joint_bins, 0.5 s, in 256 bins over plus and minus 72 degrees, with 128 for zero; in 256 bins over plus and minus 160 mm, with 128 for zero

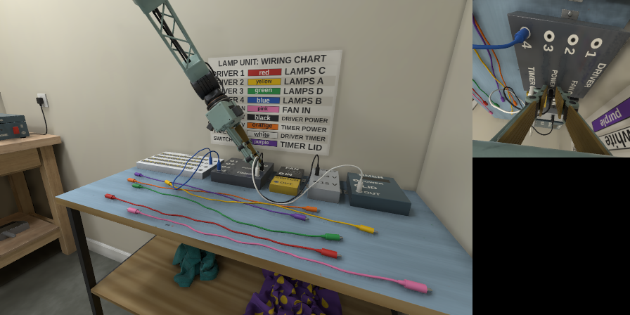R joints 14 56 81 -53 47 115, 918 -424 911, 0 -60 -80, 100 0 0, 23. Torso joints 145. Camera 185 -648 1155, 89 36 -29, 38 -92 0

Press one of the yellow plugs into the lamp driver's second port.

125 119 128 133 138 98 34 128
